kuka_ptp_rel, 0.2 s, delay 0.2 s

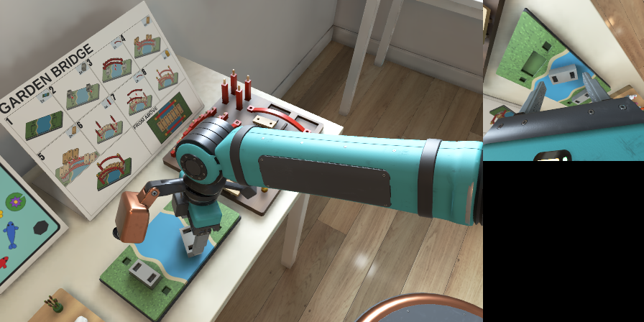R joints 5 -1 111 11 62 -51, 660 -19 72, 17 15 -97, -65 76 0, 72. Camera 427 311 786, 22 -58 -79, -94 -35 -1

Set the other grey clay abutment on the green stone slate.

PTP_REL {A1 -0.37, A2 0.60, A3 -0.14, A4 -0.89, A5 0.57, A6 0.66}
